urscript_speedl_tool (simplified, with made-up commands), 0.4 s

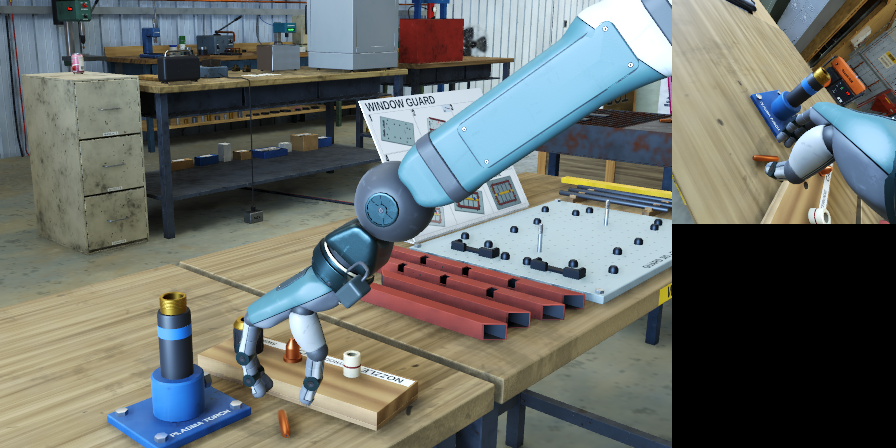R -56 371 740, 0 100 0, -92 0 39, 37, tips 15 21 124, 21 73 125, 4 73 125. Camera 420, 0 25 97, 100 0 0

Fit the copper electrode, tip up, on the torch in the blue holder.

speedl(in_tool([-0.001, 0.001, 0.036, 0.00, -0.01, 0.03]), a=5)
rq_move(158)
set_thumb([0.000, 0.000, 0.000])
set_index([0.000, 0.000, 0.000])
set_middle([0.000, 0.000, 0.000])
